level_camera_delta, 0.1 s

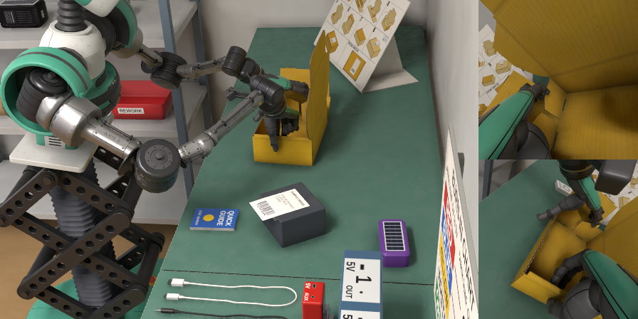R 25 925 1560, -1 100 -7, 33 7 94, 19, tips 15 30 124, 23 64 125, 6 64 125, -10 40 64, -21 39 58. L 53 930 1733, 12 99 3, -94 13 -32, 96, tips 15 37 106, 21 -129 107, 3 -130 108, -13 -131 104, -30 -124 84. Base. Camera 982, -4 53 85, 100 8 0

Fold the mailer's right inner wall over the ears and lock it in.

R501501500518500494481t502518494i499494498m500492497r500500497l500501498 L499513500499500507500t500499501i499517509m501501501r500500500l500500499 B500500500
